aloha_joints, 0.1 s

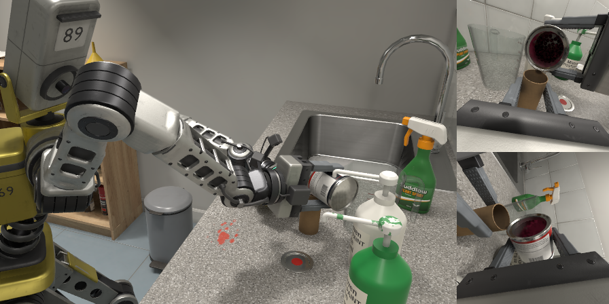R joints -13 140 -15 121 160 39 68, 532 -404 139, 98 -10 -18, 18 -1 98, 71. L joints 87 -22 -99 43 -13 5 -74, 529 -349 76, 34 -93 -15, -94 -34 0, 43. Torso joints 316. Camera 52 -932 531, 39 82 -42, 90 -43 0
[1.527, -0.376, -1.730, 0.758, -0.228, 0.091, -1.283, 0.39, -0.226, 2.442, -0.263, 2.117, 2.798, 0.673, 1.180, 0.65, 0.316]

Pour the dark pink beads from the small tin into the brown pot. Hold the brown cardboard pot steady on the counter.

[1.527, -0.376, -1.730, 0.758, -0.228, 0.091, -1.283, 0.37, -0.229, 2.427, -0.245, 2.124, 2.803, 0.697, 1.036, 0.62, 0.315]
